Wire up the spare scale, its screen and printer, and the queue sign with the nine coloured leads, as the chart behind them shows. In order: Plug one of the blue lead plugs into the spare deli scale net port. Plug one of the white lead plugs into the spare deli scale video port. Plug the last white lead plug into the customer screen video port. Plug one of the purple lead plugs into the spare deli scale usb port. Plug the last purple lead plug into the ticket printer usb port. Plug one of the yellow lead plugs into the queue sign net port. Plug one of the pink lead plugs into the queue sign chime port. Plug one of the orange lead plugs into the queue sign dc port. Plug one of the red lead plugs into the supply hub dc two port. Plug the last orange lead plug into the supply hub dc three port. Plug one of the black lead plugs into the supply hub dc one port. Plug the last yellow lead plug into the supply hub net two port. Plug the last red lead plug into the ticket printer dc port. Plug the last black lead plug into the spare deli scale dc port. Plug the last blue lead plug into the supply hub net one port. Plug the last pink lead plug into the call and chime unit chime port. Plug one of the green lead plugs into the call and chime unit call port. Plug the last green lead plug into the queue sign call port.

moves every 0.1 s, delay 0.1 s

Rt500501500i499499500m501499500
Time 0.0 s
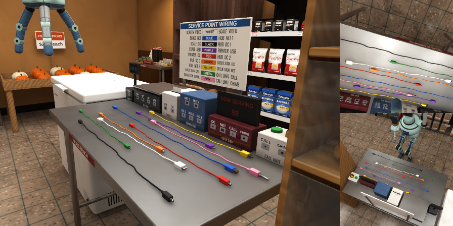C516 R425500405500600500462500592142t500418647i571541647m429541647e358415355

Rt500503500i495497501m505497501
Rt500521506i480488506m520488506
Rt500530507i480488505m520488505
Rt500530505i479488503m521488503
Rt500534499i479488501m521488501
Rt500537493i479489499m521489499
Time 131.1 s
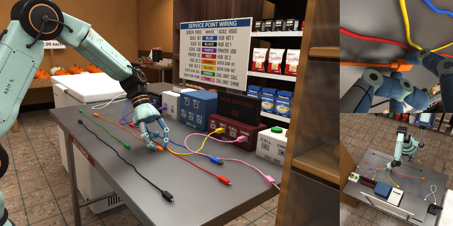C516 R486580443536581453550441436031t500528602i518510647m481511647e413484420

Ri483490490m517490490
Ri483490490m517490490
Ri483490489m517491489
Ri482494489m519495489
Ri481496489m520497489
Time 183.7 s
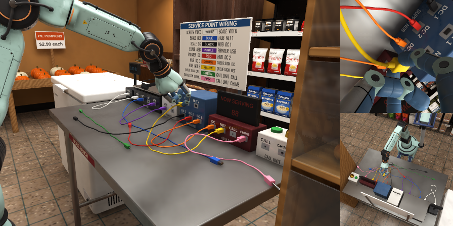C516 R507551473541581541558441557021t500528602i513503643m487502643e406478408

R521505514500514499500
R512503510500508499500
R503502503
R500500500
R500500500
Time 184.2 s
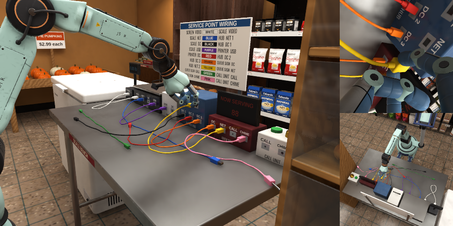C516 R515553477548581534566441547021t500528602i513503643m487502643e412482413

R500501501
R497505508501499499500
R495508516501497499500
R495509519501497499500
R497508517502497499500
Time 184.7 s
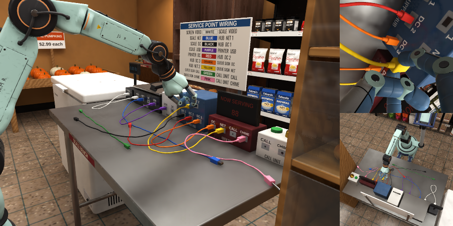C516 R513556483548580536564440548021t500528602i513503643m487503643e413483414

R500505512
R503502507
R504501505
R505500504
R505500504
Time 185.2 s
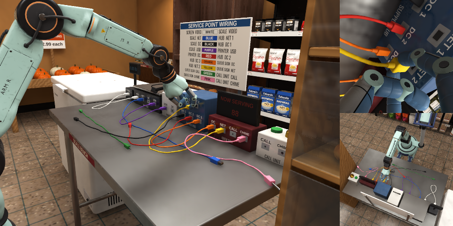C516 R514557487548579538563439549021t500528602i513503643m487503643e415484416

R505500504
R506500504
R506500504
hold
hold
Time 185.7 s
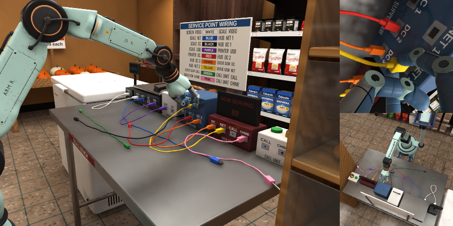C516 R517557489548579538563439549021t500528602i513502643m487501642e418486418

hold
hold
R505500503500501500500
R508500506500502500500
R510500508500503500500
R510501508500503500500
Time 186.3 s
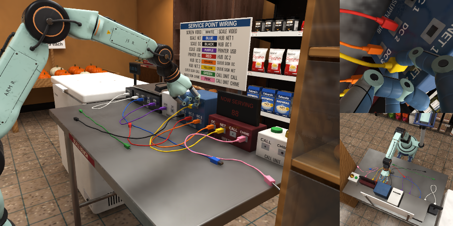C516 R518557490548579537563439548020t500528602i513499641m487499641e419486419

hold
hold
hold
R503501502
R501501500
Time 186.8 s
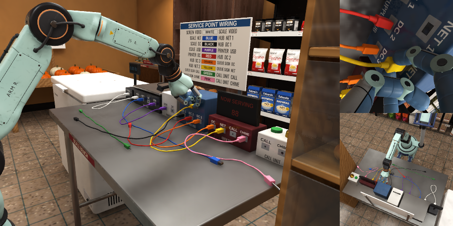C516 R519557491549579536565439546021t500528602i513496640m487497640e420488420

R499501499
R498501499
hold
R500500500
hold
hold
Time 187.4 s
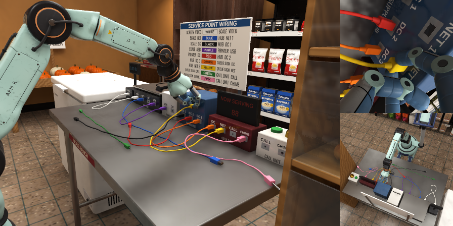C516 R518557490549579536565439546020t500528602i513500642m487500642e419487419

Rt500500498i499503498m501503498
Ri508505499m492505499
hold
Ri508505498m492505498
Rt500500501i507507502m493507502
Rt500500502i502506505m498506505
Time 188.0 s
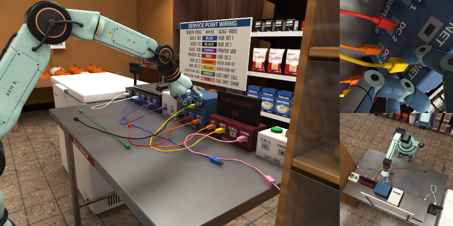C516 R519557490549579536565439546031t500528600i520505640m480505640e419487419

Ri497503504m503503504
Ri497502503m504501503
Rm503501503
Ri499501502
Ri498502502m501502502
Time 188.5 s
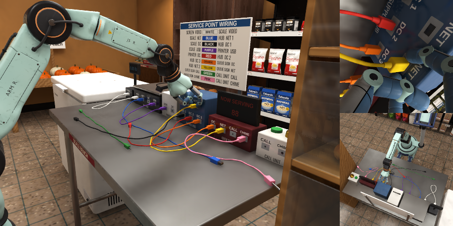C516 R518557490549579536565439546034t500528602i521510645m480510645e419487419

Ri497502502m501503502
R499500500m500504501
R489494494500499500500i498504501m500505501
R478487489500496500500i500503499m500505499
R468485486500490500500i501500499m499500499
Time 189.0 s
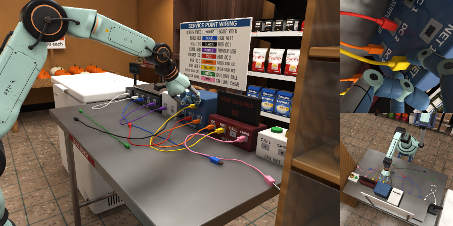C516 R515555488549579537564439547034t500528602i518513648m481514648e417485418

R464488488499484500500i502498499m499498499
R463492492499482500500m500497500
R463496495499482501500
R463501499499482501500
R464506504499481501500
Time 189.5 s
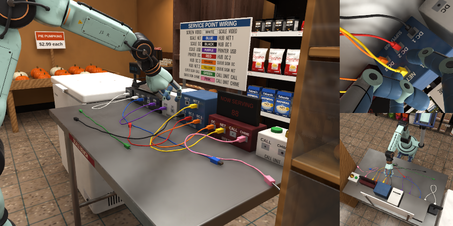C516 R495550484536579549547439564034t500528602i520512647m480512647e404478408

R464510509499481501500
R464512511500481501500
R463513511500481501500
R464513511499482501500
R464514512499482501500
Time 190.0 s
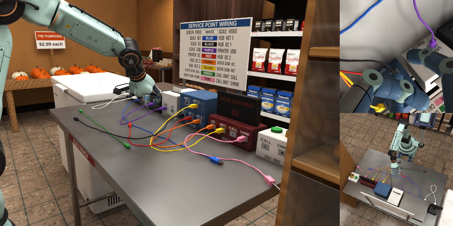C516 R474556489517580558522440577034t500528602i520512647m480512647e399476405

R464515512499481501500
R469517510500481500500
R474521508500482500500
R485524505499484501500
R494525502499486501500
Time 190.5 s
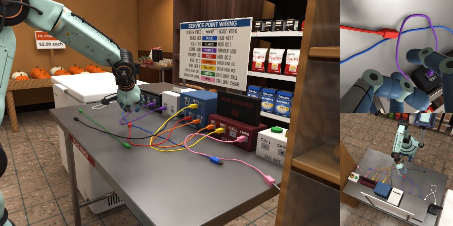C516 R456568494495581558492441581034t500528602i520512647m480512647e401477408

R499517501500492500500
hold
hold
hold
R498509502500499500500
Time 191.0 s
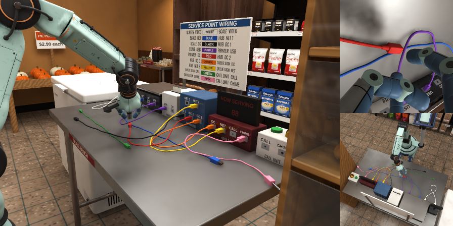C516 R456572495491581558486441580033t500528602i520512647m480512647e404478410

R496518504500498500500
R497520503
R499516501500499500500
R499509500
R500503500
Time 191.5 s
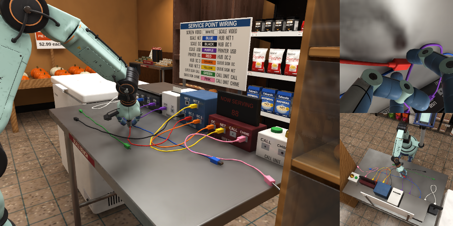C516 R455580496489581558485441579034t500528602i520512647m480512647e408480413

hold
hold
Ri492495500m508495500
Ri484490492m517490492
Ri483490490m517490490
Ri483491489m517490489
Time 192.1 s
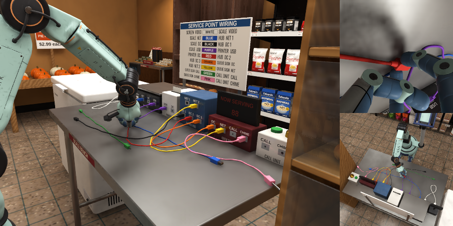C516 R455580496489581558485441579021t500529602i513505644m488506645e408480413

Ri481495489m518493489
Ri480499488m519497488
Ri480500489
hold
Rm520498489
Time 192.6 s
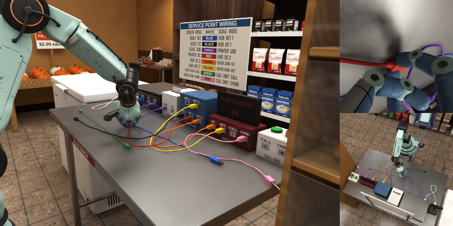C516 R455580496489581558485441579019t500528602i511501642m488502642e408480413

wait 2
R500497498492500499500
R500494495485500498500
R501492493485500497500
R502493491487500497500
R503495484492500499500
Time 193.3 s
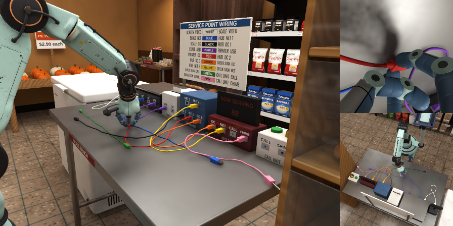C516 R455578493492591541483458589019t500528602i511501642m488502642e406480413

R504495478498500500500
R504490479505500501500
R503486485512500502500
R504485491515501503500
R507485497515503503500
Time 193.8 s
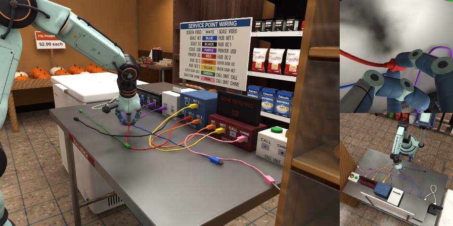C516 R457574484491589546483454587019t500528602i511501642m488502642e402477408

R511487505509509501500
R514489510503515500500
R516492514500518500500
R517494516500519500500
R518496517500519499500
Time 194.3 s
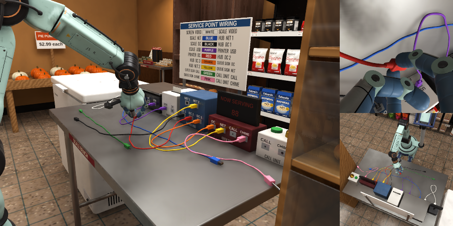C516 R463567488500581558501442581019t500528602i511501642m488502642e400476406

R518497517500518499500
R518497518501518500500
R518497518501519500500
R517498518500519499500
R517499517500518499500
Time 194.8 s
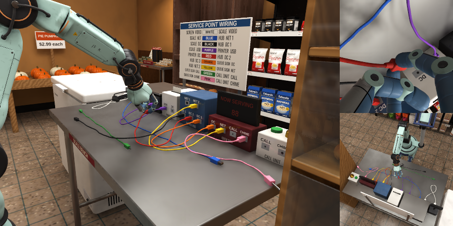C516 R474565497521581554530442576019t500528602i511501642m488502642e403478410

R518500518501518500500
R519502518501519500500
R518504516500519500500
R518504516500519500500
R519505516500518500500
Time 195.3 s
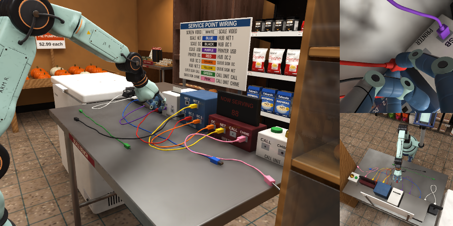C516 R484566506539581544554442561019t500528602i511501642m488502642e409482418

R517506513501516500500
R510504508501510499500
R504501502500504499500
hold
R500499500
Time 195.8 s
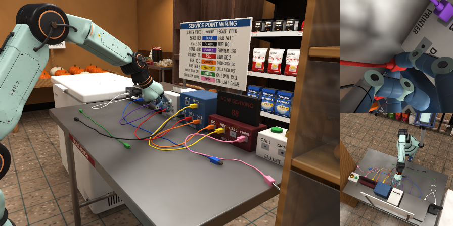C516 R492568512548581534566441547019t500528602i511501642m488502642e413487425

hold
hold
R498505508501500499500
R497509516502499498500
R497509517
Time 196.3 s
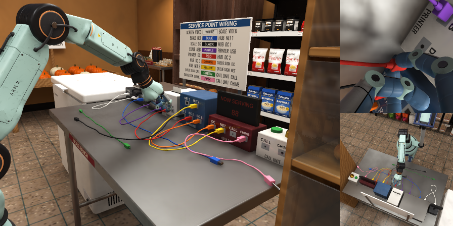C516 R492568513549580534566441547019t500528602i511501642m488502642e413487426

R499507513501499499500
R501504509
R503502506501500500500
R504500505
R505499504
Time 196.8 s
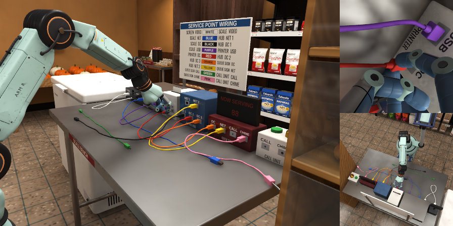C516 R492571520549579536564439546019t500528602i511501642m488502642e415490430

R505500503
R505500503
R506500504
R506501504
R505501503
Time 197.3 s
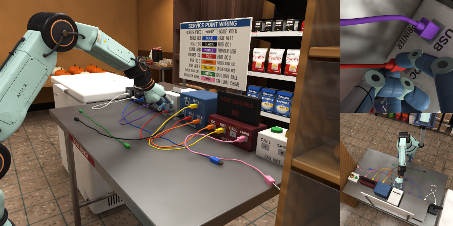C516 R494571521549579536564439546018t500528602i511501641m488501642e417492432

hold
hold
R505501503
R508501505
R509501506500501499500
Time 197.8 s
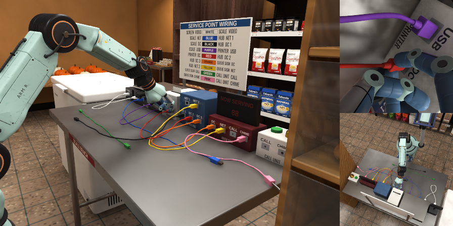C516 R495571522549579536564439546019t500528602i511498640m488499641e418493433

R510501507
hold
hold
hold
hold
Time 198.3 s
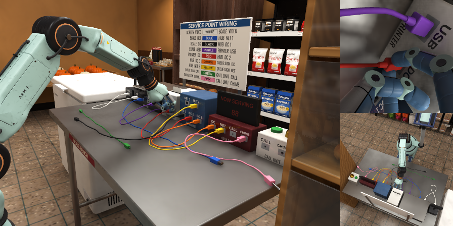C516 R497571523550579536564438546019t500528602i511496639m488496640e418494434

R502501501
R500501500
R499501499
R498501498
hold
hold
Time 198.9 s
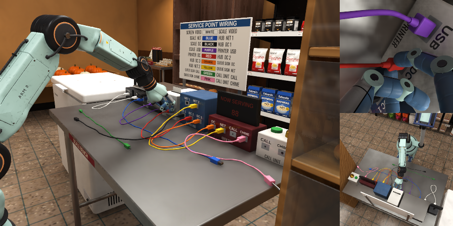C516 R496571523550578536564438545018t500528602i511500641m488499641e418493433

hold
hold
Rt500500498i501503499m500503498
Ri508505499m492505499
R500500500
Ri508505498m492505498
